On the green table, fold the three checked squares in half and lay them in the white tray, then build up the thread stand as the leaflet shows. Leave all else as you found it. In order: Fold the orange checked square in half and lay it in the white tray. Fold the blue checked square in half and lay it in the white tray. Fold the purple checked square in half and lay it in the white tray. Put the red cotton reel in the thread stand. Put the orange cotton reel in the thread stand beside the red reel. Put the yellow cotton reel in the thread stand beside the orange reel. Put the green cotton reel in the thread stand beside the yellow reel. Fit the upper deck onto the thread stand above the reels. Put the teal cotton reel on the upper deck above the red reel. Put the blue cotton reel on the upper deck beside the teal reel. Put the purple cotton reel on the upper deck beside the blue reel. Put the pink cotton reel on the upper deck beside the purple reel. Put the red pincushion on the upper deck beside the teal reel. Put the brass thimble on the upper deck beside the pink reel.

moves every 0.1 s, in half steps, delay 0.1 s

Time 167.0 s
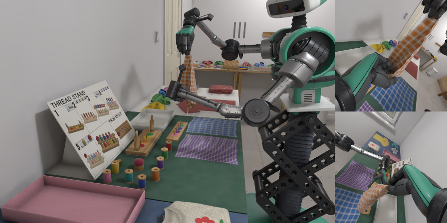C518 R527528572502599484458486410000t513539625i519550625m504548626r487547622l473548610e594531636 L528578558573538557562500421017t515471624i521438626m504439625r487437622l472435609e583576479

Lt499496500i500506500m500505500r500506500l501506500
Lt499496500i500506500m500505500r500506500l500506500
Lt500496500i500506500m500505500r500506500l500505500
Lt500495500i500506499m500506500r500506500l500505500
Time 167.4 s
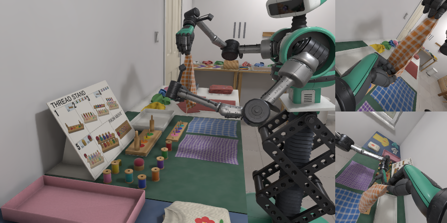C518 R527528572502599484458486410000t513539625i519550625m504548626r487547622l473548610e594531636 L528578558573538557562500421006t515466624i521445626m504445626r487444622l473442609e583576479

Lt500495500i500507498m500506500r500506500l500506500
Lt500495500m500505500r500505500l500506500
Lt500494500
Lt500493500
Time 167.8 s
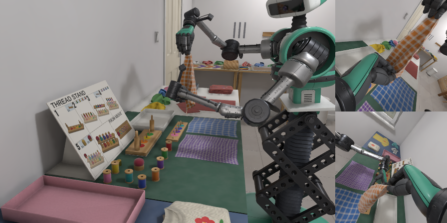C518 R527528572502599484458486410000t513539625i519550625m504548626r487547622l473548610e594531636 L528578558573538557562500421000t515463625i521450625m504452626r487452622l472449610e583576479

Lt500493499
Lt501490497m501503498
Lt502484494i499508497m501505497
Lt503479492i498511496m501506497
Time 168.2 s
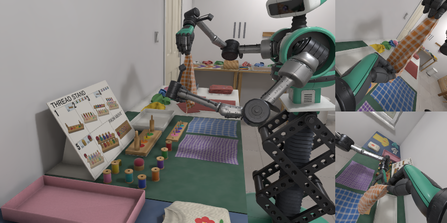C518 R527528572502599484458486410000t513539625i519550625m504548626r487547622l473548610e594531636 L528578558573538557562500421000t514461626i522449626m504452626r487453622l472451609e583576479

Lt502480492
hold
Lm500505497
hold
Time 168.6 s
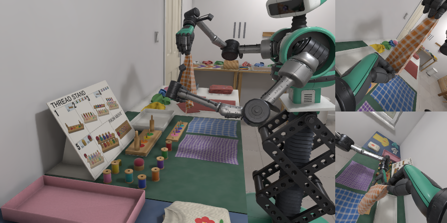C518 R527528572502599484458486410000t513539625i519550625m504548626r487547622l473548610e594531636 L528578558573538557562500421000t514458625i520449626m504453626r487453622l472451609e583576479

hold
hold
hold
hold
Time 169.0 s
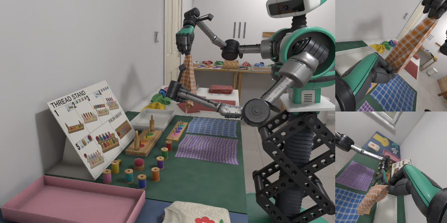C518 R527528572502599484458486410000t513539625i519550625m504548626r487547622l473548610e594531636 L528578558573538557562500421000t513457624i520449626m504454625r487453622l472451609e583576479

hold
hold
hold
hold
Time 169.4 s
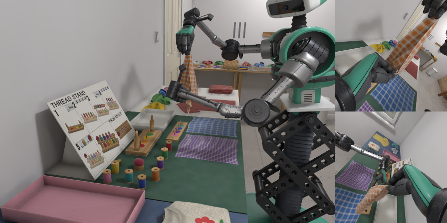C518 R527528572502599484458486410000t513539625i519550625m504548626r487547622l473548610e594531636 L528578558573538557562500421000t513457624i520449626m504453625r487453622l472451609e583576479

hold
hold
hold
hold
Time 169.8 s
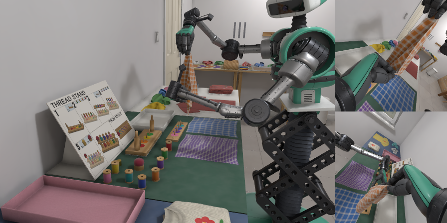C518 R527528572502599484458486410000t513539625i519550625m504548626r487547622l473548610e594531636 L528578558573538557562500421000t513457624i520449626m504453625r487453622l472451609e583576479

hold
hold
hold
hold
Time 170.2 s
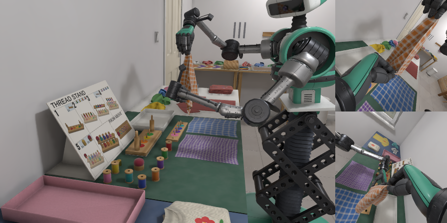C518 R527528572502599484458486410000t513539625i519550625m504548626r487547622l473548610e594531636 L528578558573538557562500421000t513457624i520449626m504453625r487453622l472451609e583576479

hold
hold
hold
hold
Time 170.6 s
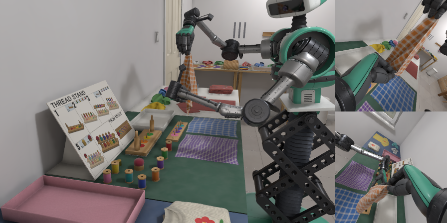C518 R527528572502599484458486410000t513539625i519550625m504548626r487547622l473548610e594531636 L528578558573538557562500421000t513457624i520449626m504453625r487453622l472451609e583576479

hold
hold
hold
hold
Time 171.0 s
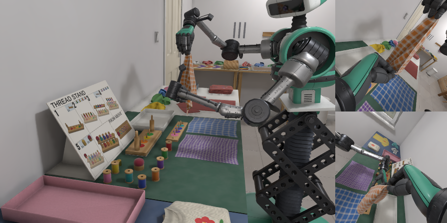C518 R527528572502599484458486410000t513539625i519550625m504548626r487547622l473548610e594531636 L528578558573538557562500421000t513457624i520449626m504453625r487453622l472451609e583576479

hold
hold
hold
hold
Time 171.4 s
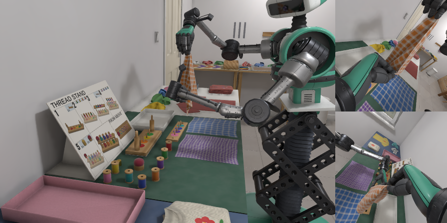C518 R527528572502599484458486410000t513539625i519550625m504548626r487547622l473548610e594531636 L528578558573538557562500421000t513457624i520449626m504453625r487453622l472451609e583576479

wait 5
R501500502 L500496497498498501500
R502500506500504500500 L499494496497498503500
R503500510498508501500 L498490494497496505500
R506498513498510501500 L497488497496494508500
R505498516497512503500 L498486494495492509500
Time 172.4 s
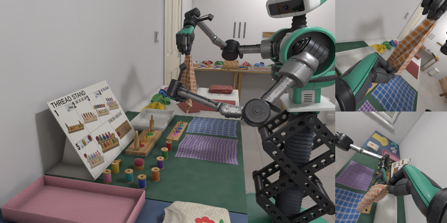C518 R527528573501599484456486411000t513539625i519550625m504548626r487547622l473548610e595531637 L528577558571540557563500422000t513457624i520449626m504454625r487453622l472451609e583576478

R505498519497514503500 L498484494495492509500
R505502522496516501500 L497482493494490512500
R506502523496518501500 L494480492493488513500
R506500526497522503500 L495478491491488515500
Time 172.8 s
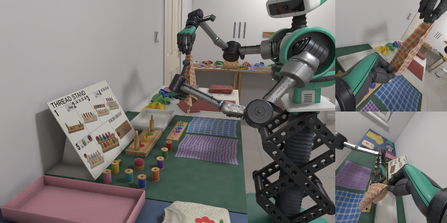C518 R528528577498598481448483416000t513539625i519550625m504548626r487547622l473548610e598533641 L526574557565547560567502426000t514457624i520449626m504454625r487453622l472451609e584576475

R506500529495524504500 L495474491490486516500
R506502529495524504500 L497474493491486518500
R504504530495522504500 L495476494491486518500
R503504529495522504500 L496476495491486518500
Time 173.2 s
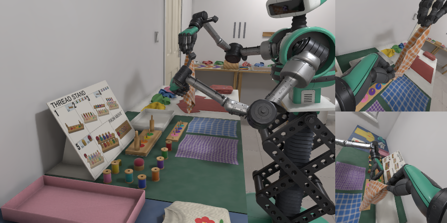C518 R529528582493597479436479426000t514539625i519550625m504548626r487547622l473548610e603536647 L525570555553558562574505432000t514457624i520449626m504454625r487453622l472451609e585575470

R501502527494524502500 L496476495490486516500
R501504527497524503500 L496476498488486517500
R500504528498522504500e527502524 L496476501488488517500
R500508528498522504500e529502526 L494474502488488517500
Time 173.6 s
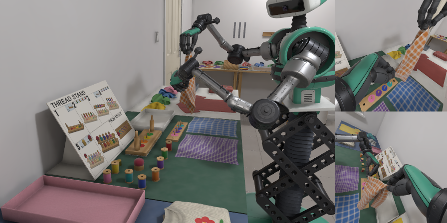C518 R529529588487597477425475438000t514539625i519550625m504548626r487547622l473548610e608539652 L523566554540568562579509439000t514457624i520449626m504454625r487453622l472451609e585574467

R500510528497522505500 L494474505490486516500
R500512528498522504500 L492474506488486517500
R498510530498520504500 L491472508488486517500
R497512528498522504500 L489474509488488517500
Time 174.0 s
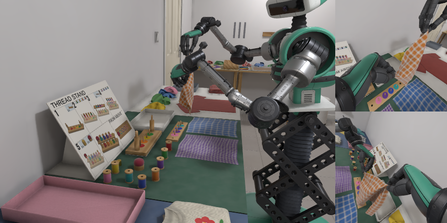C518 R528531594480596478418472451000t514539625i519550625m504547625r487547622l473548610e614540657 L521561555526576559583514446000t514457624i520449626m504454625r487453622l472451609e584571465

R496514527497522505500 L488478510490488516500
R492516525497522505500 L485480510488486517500
R489516524498522504500 L486482511488486517500
R484518521498520504500 L485486510488488517500
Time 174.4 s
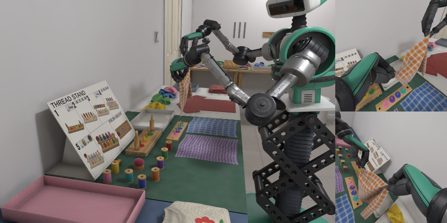C518 R527534599474594480412468464000t514539625i519550625m504547625r487547622l473548610e619541660 L518557556511583554585520452000t514457624i520449626m504454625r487453622l472451609e581569466

R481518518499520506500 L483488511488488517500
R478518518499520506500 L480492511488488517500
R478518518501520504500 L479492512487486516500
R475520520501520504500 L476494512487486516500
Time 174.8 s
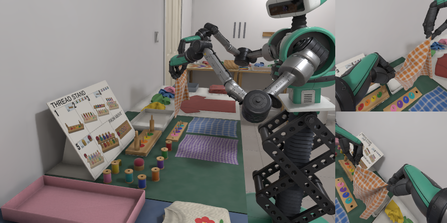C518 R523537603468593483409465477000t514539625i519550625m504547625r487547622l473548610e620543661 L514554558497588548587526457000t514457624i520449626m504454625r487453622l472451609e578567468

R474524519501520504500 L473492514487486516500
R471526518501520504500 L470494517485488517500
R470526520501520504500 L468494518485488517500
R468524518501520504500 L467496517487488516500
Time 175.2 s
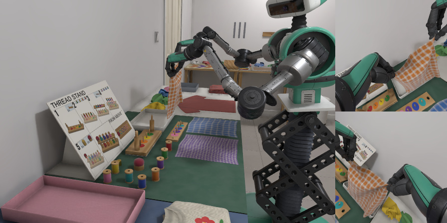C518 R518542607464592488408463490000t514539625i519550625m504547625r487547622l473548610e620545659 L508553561483591538587532463000t514457624i520449626m504454625r487453622l472451609e574564472

R470524517501518504500 L469496515489488514500
R473522514501516504500 L472496513490490513500
R474520513501514504500 L474498513492492512500
R478516510500512503500 L479498512493494511500
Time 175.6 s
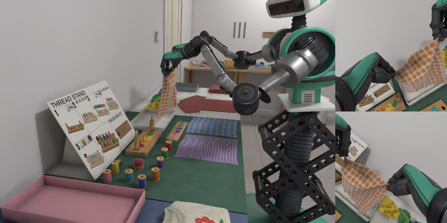C518 R511547611460591493408460501000t514539625i519550625m504547625r487547622l473548610e618548657 L501553564471592528586537466000t514457624i520449626m504454625r487453622l472451609e571562478

R481514508500510503500 L482498510494494508500
R485510504500506503500 L485498507495494507500
R488508504501506502500 L488500504497496505500
hold
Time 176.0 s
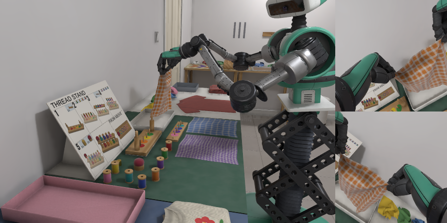C518 R507550613458591496409459508000t514539625i519550625m504547625r487547622l473548610e616549655 L497552565465591523586541468000t514457624i520448626m504454625r487453622l472451609e570561481

R498500501 L498498501
hold
hold
L500500500
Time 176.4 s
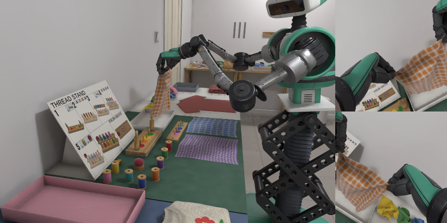C518 R506550614458591497410458509000t514539625i519550625m504547625r487547622l473548610e616550655 L496552566464591522585542468000t514457624i520448626m504454625r487453622l472451609e569561482

hold
hold
hold
hold
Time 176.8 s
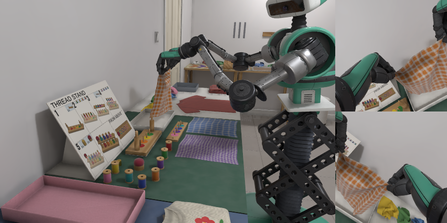C518 R506550614458591497410458509000t514539625i519550625m504547625r487547622l473548610e616550655 L496552566464591522585542468000t514457624i520448626m504454625r487453622l472451609e569561482

hold
hold
hold
hold
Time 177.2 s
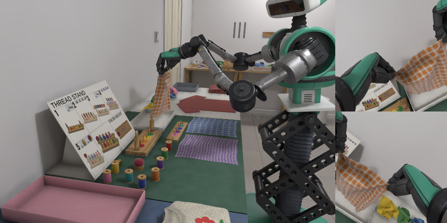C518 R506550614458591497410458509000t514539625i519550625m504547625r487547622l473548610e616550655 L496552566464591522585542468000t514457624i520448626m504454625r487453622l472451609e569561482

hold
hold
hold
hold
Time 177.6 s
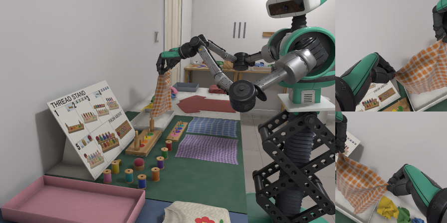C518 R506550614458591497410458509000t514539625i519550625m504547625r487547622l473548610e616550655 L496552566464591522585542468000t514457624i520448626m504454625r487453622l472451609e569561482

hold
hold
hold
hold
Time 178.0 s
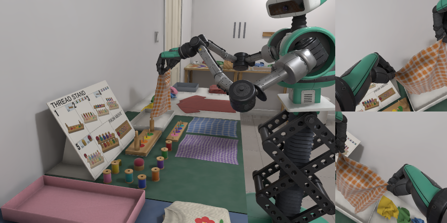C518 R506550614458591497410458509000t514539625i519550625m504547625r487547622l473548610e616550655 L496552566464591522585542468000t514457624i520448626m504454625r487453622l472451609e569561482

hold
hold
hold
hold
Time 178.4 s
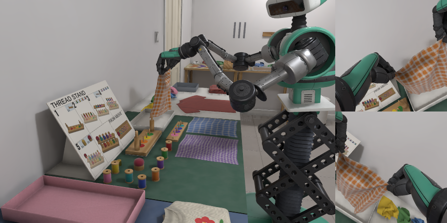C518 R506550614458591497410458509000t514539625i519550625m504547625r487547622l473548610e616550655 L496552566464591522585542468000t514457624i520448626m504454625r487453622l472451609e569561482

hold
hold
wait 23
R500504500 L500504500
R500510500 L500510500
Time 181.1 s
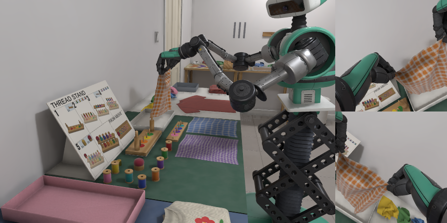C518 R506550614458591497410458509000t514539625i519550625m504547625r487547622l473548610e616550655 L496552566464591522585542468000t514457624i520448626m504454625r487453622l472451609e569561482

R500518500 L499518498
R500524500 L499524498e505504491
R498530501498500501500 L497530500
R497534503 L496532498
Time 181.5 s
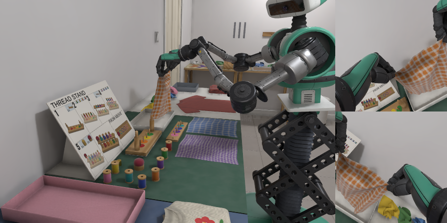C518 R506554614458591497410458509000t514539625i519550625m504547625r487547622l473548610e617551655 L496556566464591522585542468000t514457624i520448626m504454625r487453622l472451609e570562481

R494538505 L493536498500498500500
R492540506 L492540499
R489540506 L488540502
R488538507e503506497 L486538501
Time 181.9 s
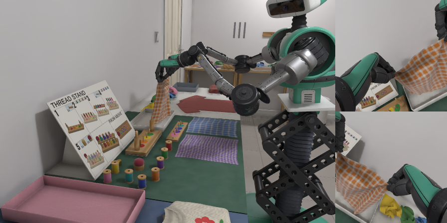C518 R505561615457590496410458509000t514539625i519550625m504547625r487547622l473548610e618554654 L494563565464591522585542469000t514457624i520448626m504454625r487453622l472451609e572564480

R482534507 L480536504
R475530507 L474532506
R469532507 L468530508
R465532508 L465528508
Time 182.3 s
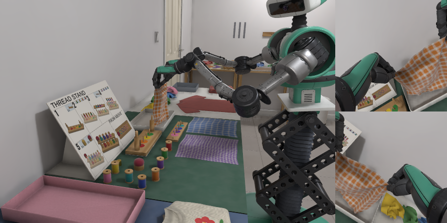C518 R501568616458590496410458509000t514539625i519550625m504547625r487547622l473548610e618555653 L490570566464591521585542469000t514457624i520448626m504454625r487453622l472451609e573566481

R465530508 L464528509
R465528508 L466528509
R467528507500500503500 L468530508500500503500
R468528508501502504500 L468530508501500504500
